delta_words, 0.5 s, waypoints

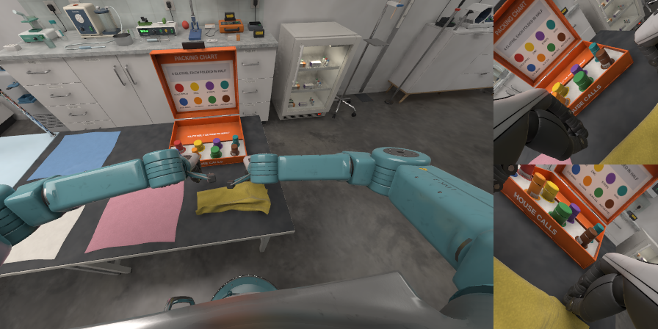R 12 510 335, 0 100 0, -14 0 99, 0, tips 13 45 123, 22 48 125, 3 45 124. L -164 461 303, 0 100 0, 14 0 -99, 0, tips 15 -41 123, 22 -51 125, 4 -49 124. Base. Head -8 52. Camera 524, 0 79 62, 100 0 0

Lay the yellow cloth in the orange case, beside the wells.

R left 4 down 1 away 28 tipaway 0 open 1t506526486i497481489m502492496 L right 0 tipaway 0t501497499i499503499 B500500500
